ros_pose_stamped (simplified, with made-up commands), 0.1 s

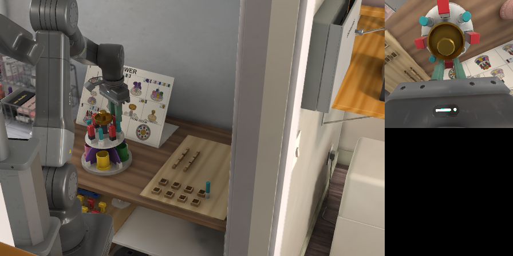R 520 -70 158, -1 1 -100, 69 73 0, 21. Base. Camera -1002 -455 1126, 84 7 -55, 9 -100 1
pose: {position: {x: 0.5196, y: -0.0699, z: 0.1579}, orientation: {x: -0.369, y: -0.929, z: -0.001, w: 0.004}}
gripper: {position: 0.0214}
base: {forward: 0.0000, left: 0.0000, turn_left: 0.000}

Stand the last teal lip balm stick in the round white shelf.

pose: {position: {x: 0.5196, y: -0.0696, z: 0.1581}, orientation: {x: -0.369, y: -0.929, z: -0.001, w: 0.004}}
gripper: {position: 0.0304}
